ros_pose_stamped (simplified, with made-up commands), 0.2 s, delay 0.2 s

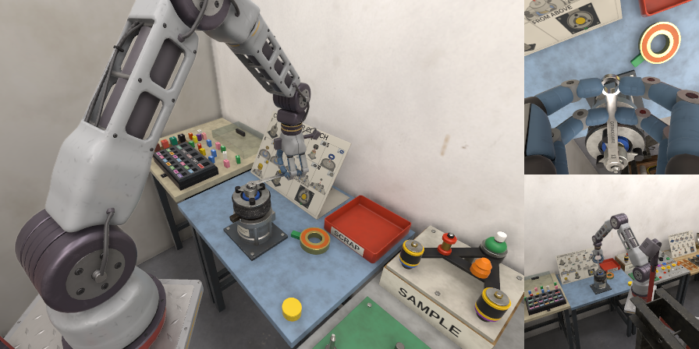R 714 -326 206, 0 1 -100, -91 -41 -1, 13, tips 18 -15 130, 18 14 130, -18 11 130, -18 -11 130. Base. Camera -16 -313 709, 82 9 -56, 7 -100 -6
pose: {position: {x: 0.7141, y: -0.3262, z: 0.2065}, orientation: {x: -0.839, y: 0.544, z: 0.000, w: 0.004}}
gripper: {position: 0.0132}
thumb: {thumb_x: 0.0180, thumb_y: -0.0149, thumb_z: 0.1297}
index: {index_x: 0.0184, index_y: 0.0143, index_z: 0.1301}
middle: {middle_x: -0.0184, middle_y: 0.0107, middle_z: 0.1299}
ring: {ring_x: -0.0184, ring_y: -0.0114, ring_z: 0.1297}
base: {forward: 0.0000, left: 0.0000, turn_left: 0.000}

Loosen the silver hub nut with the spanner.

pose: {position: {x: 0.7255, y: -0.3206, z: 0.2059}, orientation: {x: -0.863, y: 0.506, z: -0.002, w: 0.002}}
gripper: {position: 0.0000}
thumb: {thumb_x: 0.0179, thumb_y: -0.0030, thumb_z: 0.1218}
index: {index_x: 0.0184, index_y: -0.0057, index_z: 0.1161}
middle: {middle_x: -0.0184, middle_y: -0.0061, middle_z: 0.1197}
ring: {ring_x: -0.0184, ring_y: 0.0056, ring_z: 0.1207}
